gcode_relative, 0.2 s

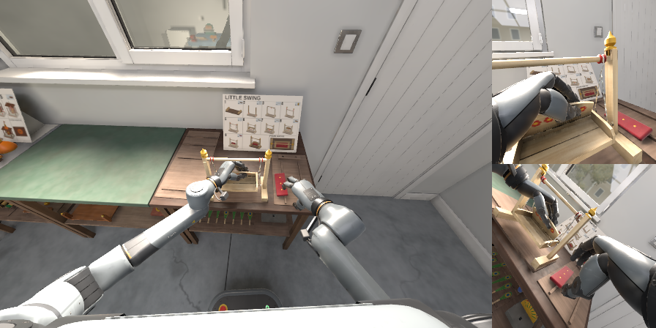R 447 -184 887, 43 8 -90, 84 34 43, 54, tips 17 11 123, 27 81 125, 6 82 125, -13 40 66. L 567 -14 880, 30 -70 -65, -84 12 -52, 0, tips 17 -39 124, 24 -56 125, 6 -55 124, -13 -54 121. Base. Camera 129 -3 1418, 67 -3 -74, -4 -100 0

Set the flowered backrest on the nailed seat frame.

T2 G91 G1 X0.9 Y-1.0 Z-0.3 A0.5 B1.5 C0.0 S0.2
